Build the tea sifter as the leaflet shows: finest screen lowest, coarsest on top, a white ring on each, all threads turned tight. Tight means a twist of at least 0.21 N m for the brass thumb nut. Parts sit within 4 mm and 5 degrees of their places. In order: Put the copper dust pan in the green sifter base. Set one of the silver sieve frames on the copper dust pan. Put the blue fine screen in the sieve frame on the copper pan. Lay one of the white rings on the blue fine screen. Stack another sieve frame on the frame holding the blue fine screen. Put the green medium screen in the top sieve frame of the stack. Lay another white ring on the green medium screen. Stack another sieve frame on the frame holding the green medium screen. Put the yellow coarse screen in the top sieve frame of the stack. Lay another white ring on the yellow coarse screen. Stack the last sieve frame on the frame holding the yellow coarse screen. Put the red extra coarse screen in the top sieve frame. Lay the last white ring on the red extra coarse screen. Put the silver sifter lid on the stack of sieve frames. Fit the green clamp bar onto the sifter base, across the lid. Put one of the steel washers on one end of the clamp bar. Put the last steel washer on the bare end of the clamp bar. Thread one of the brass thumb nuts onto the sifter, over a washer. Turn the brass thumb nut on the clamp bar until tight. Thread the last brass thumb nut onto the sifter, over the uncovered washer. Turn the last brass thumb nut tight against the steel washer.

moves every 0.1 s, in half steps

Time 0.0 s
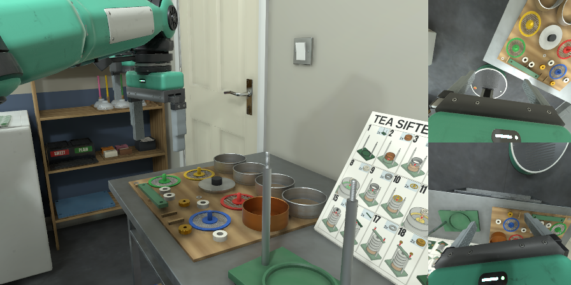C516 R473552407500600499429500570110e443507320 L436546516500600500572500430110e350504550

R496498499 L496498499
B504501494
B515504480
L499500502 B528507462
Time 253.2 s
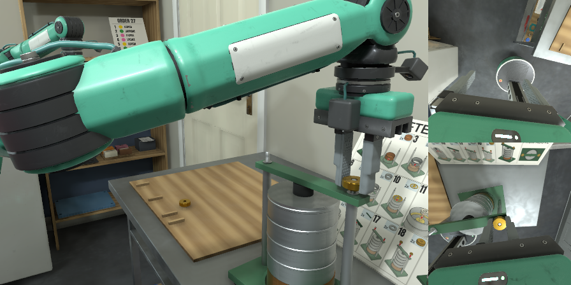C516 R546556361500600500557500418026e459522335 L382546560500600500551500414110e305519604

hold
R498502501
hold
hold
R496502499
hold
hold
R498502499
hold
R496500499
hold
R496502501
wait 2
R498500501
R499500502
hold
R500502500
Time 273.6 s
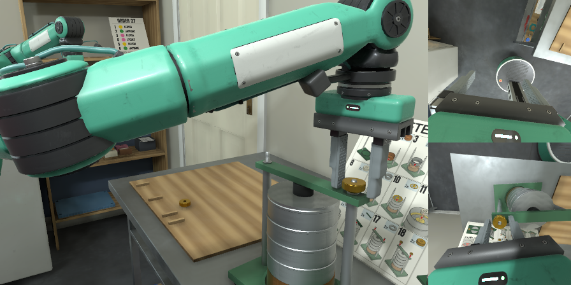C516 R546557361500600500433500574040e459523335 L382546560500600500551500414110e305519604

R496496499500494500500
R496496499500454500500
R496498499500412500500e501494502
R498498501500392500500
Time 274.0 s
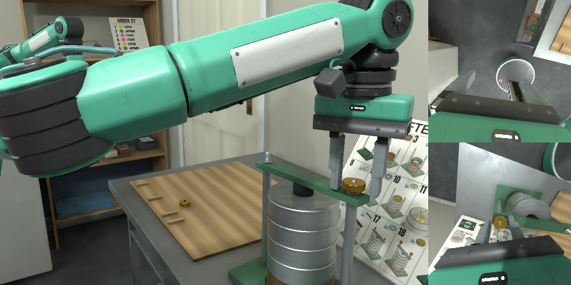C516 R546557361499600500413500549040e459523335 L382546560500600500551500414110e305519604

R498496501501386498500
R498498499499386498500
R496498499499388498500
R496498501500388500500
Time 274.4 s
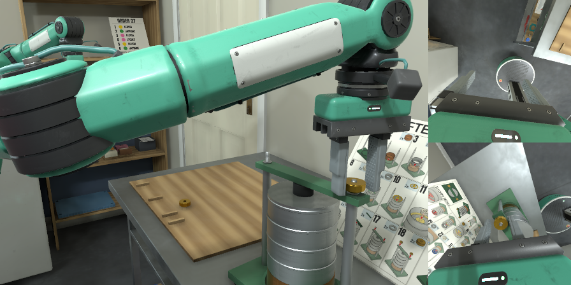C516 R546557361500600500405500468040e459523335 L382546560500600500551500414110e305519604

R498496501500386500500e503494505
R498496501500386500500
R498496499499386498500
R498498499499386498500
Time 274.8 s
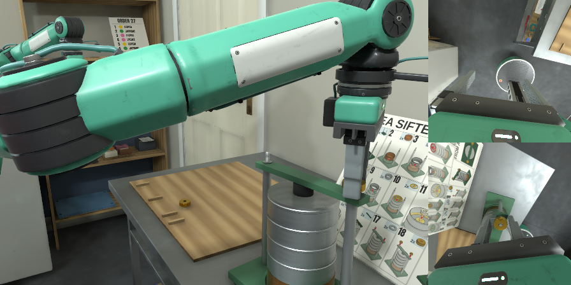C516 R546557361500600500461500408040e459523335 L382546560500600500551500414110e305519604

R498498499500388500500
R496498501500388500500e501496502
R496498501500386500500
R498496501501384498500
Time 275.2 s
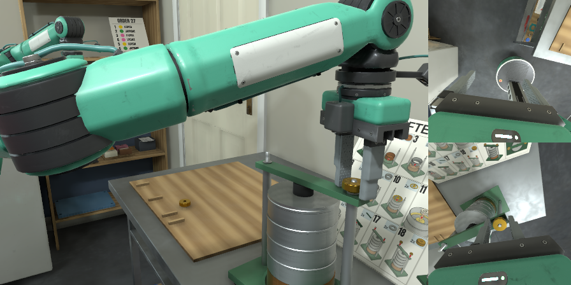C516 R546557361499600500541500409040e459523335 L382546560500600500551500414110e305519604

R498496499501386498500
R498496499500386500500
R498498499498386499500e503494505
R498498501499386498500
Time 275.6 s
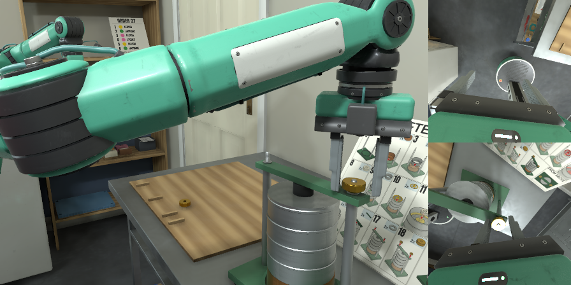C516 R546557361500600500596500470040e459523335 L382546560500600500551500414110e305519604

R496496501501388498500
R496498501500388500500
R498498499500386500500
R498498501500386500500
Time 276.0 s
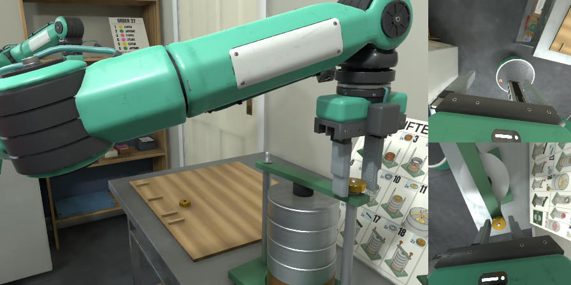C516 R546557361500600500586500550040e459523335 L382546560500600500551500414110e305519604

R498496501498386499500e503494505
R498496501498388499500
R498496499500394500500
R496498499500426500500
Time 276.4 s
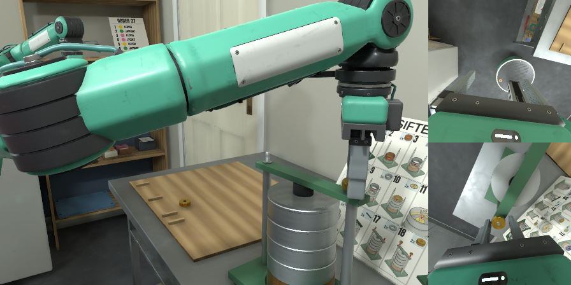C516 R546557361500600500522500597040e459523335 L382546560500600500551500414110e305519604

R496498499500462500500
R498498501500486500500
hold
hold
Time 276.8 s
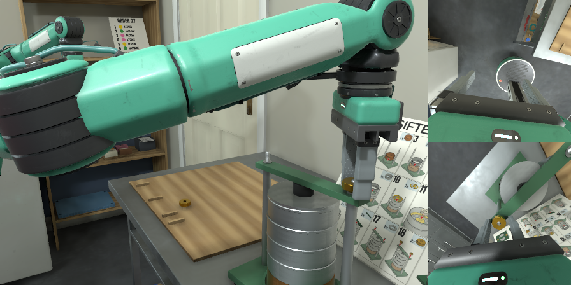C516 R546557361499600500504500600040e459523335 L382546560500600500551500414110e305519604

R496496499500502500460
hold
hold
hold
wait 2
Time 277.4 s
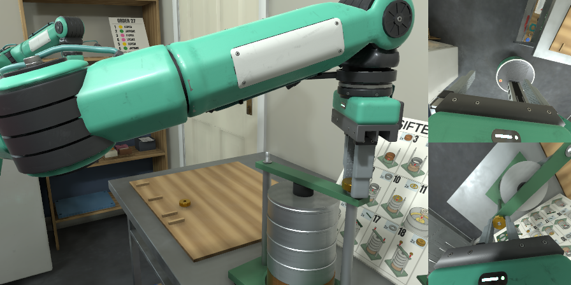C516 R546557361499600500505500600026e459523335 L382546560500600500551500414110e305519604

R498498501501546498500
R498498501500592500500
R498498501500612500500e501494502
R497498503500614500500
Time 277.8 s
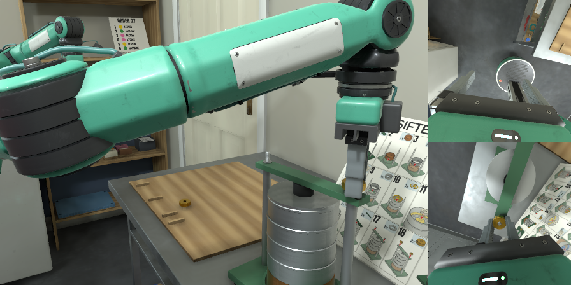C516 R546557361500600500556500583026e459523335 L382546560500600500551500414110e305519604

R497498503500612500500
R499498504500614500500
R499498504500612500500
R499498504502614501500
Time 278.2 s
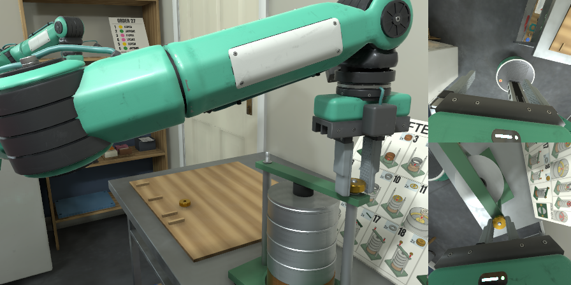C516 R546557360500600500599500515026e459523335 L381546560500600500551500414110e305519604

R501498504502614501500e503494505
R501498504500614500500
R503498505500612500500
R503498505500612500500
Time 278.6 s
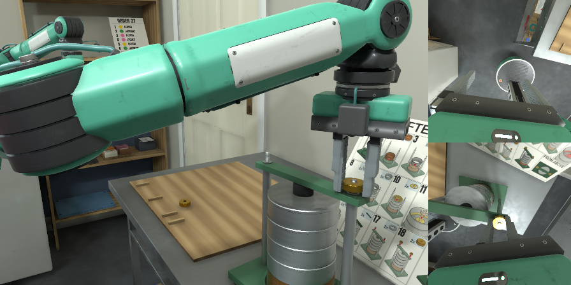C516 R545557361499600499577500437026e459523335 L381546560500600500551500414110e305519604

R503498503501614498500
R505498504501614498500
R505498504501616498500e505494506
R506498502501614498500
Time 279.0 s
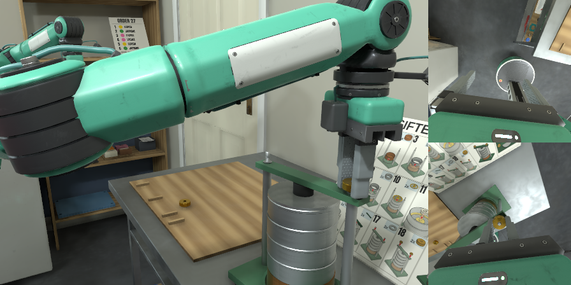C516 R545557361499600500505500400026e459523335 L381546560500600500551500414110e305519604

R506498502501614498500
R506498502501614498500
R504498499501614498500
R504498499500614500500e505494506
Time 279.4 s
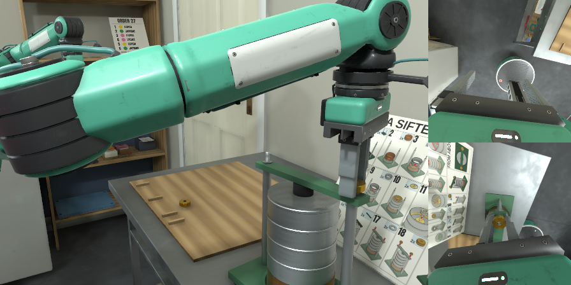C516 R545557361499600500429500429026e459523335 L381546560500600500551500414110e305519604

R504498499500614500500
R504498499500616500500
R502498499500614500500
R502498499500614500500
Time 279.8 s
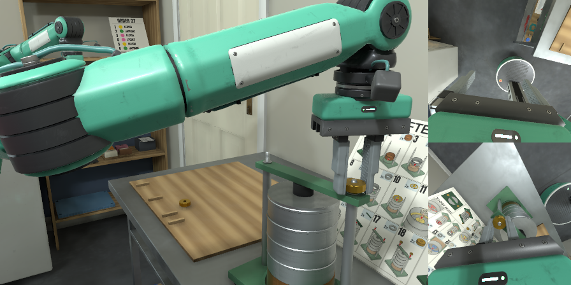C516 R545557361500600500400500506026e459523335 L381546560500600500551500414110e305519604

R501498498500614500500e503496503
R501498498500608500500
R501498498500574500500
R498498499500536500514
